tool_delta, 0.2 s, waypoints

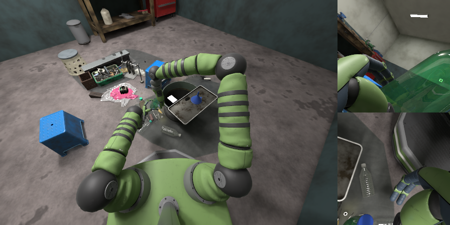R -83 648 563, -26 85 46, 33 53 -78, 81, tips 15 -7 144, 23 89 144, 6 89 144. L -136 878 681, 84 7 54, 43 52 -74, 85, tips 15 10 144, 23 -90 144, 6 -90 144. Camera 1187, 0 83 56, 100 0 0

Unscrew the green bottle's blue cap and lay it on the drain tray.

R509500509500500500493t500504501i500495500m500495500 L500499500500500500485t501487503i499511499m500508499
